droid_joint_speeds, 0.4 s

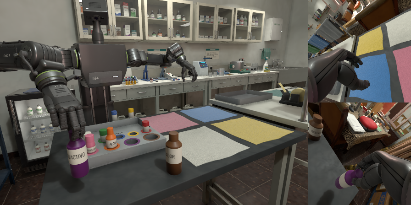R joints 91 50 -94 76 80 -52 20, 660 -297 169, 0 0 -100, 98 18 0, 17, tips 12 24 104, 20 54 105, 4 53 105, -9 36 47, -18 35 43. L joints 117 104 -105 137 64 -80 54, 380 399 212, 0 0 -100, -94 -34 0, 42, tips 12 -12 104, 20 -67 105, 5 -67 105, -9 -33 56, -18 -33 50. Torso joints 715. Base. Camera 1074 -366 327, -78 57 -23, 60 80 -4

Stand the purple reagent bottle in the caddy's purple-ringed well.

[0.10, -0.14, -0.13, 0.28, -0.22, -0.06, 0.52, 0.97, -0.003, 0.002, 0.001, 0.000, 0.000, 0.000, 0.000, 0.000, 0.000, 0.000, 0.000, 0.000, -0.001, 0.002, 0.000, 0.01, 0.00, 0.01, 0.00, 0.02, -0.01, 0.00, 0.48, 0.000, 0.000, 0.000, 0.000, 0.000, 0.000, 0.000, 0.000, 0.000, 0.000, 0.000, 0.000, 0.000, 0.000, 0.000, -0.005, 0.000, 0.000, 0.000]
